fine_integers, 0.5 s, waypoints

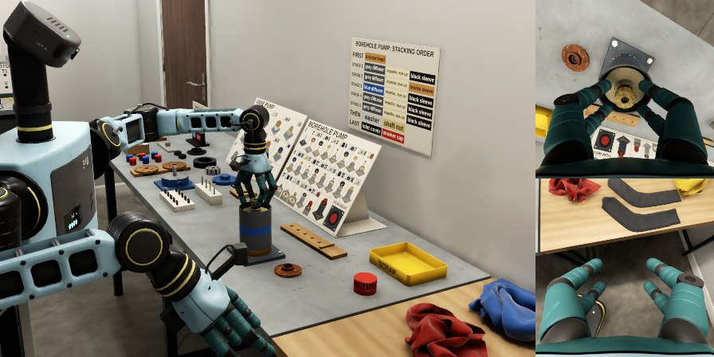R 476 -329 240, 60 22 -77, 34 -94 0, 56, tips 19 -36 131, 19 36 131, -19 36 131, -19 -36 131. L 413 481 161, 0 0 -100, -81 59 0, 34, tips 19 26 131, 19 -25 131, -19 -25 131, -19 25 131. Base. Camera 549 -1050 708, -6 95 -30, 100 7 0
47645,-32887,24022,-28038,-4881,-10170,5649,1858,-3648,13077,1857,3620,13110,-1857,3601,13108,-1857,-3638,13115,41277,48123,16083,-14264,27959,-44,3448,1863,2559,13104,1857,-2508,13078,-1857,-2496,13085,-1857,2514,13077,0,0,0

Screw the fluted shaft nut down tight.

47652,-32890,24019,-28038,-4882,-10176,5700,1858,-3613,13086,1857,3741,13083,-1857,3693,13124,-1857,-3646,13124,40388,46459,15883,-15744,27173,-92,3449,1890,2559,13090,1857,-2574,13064,-1857,-2572,13078,-1857,2480,13071,38,23,1
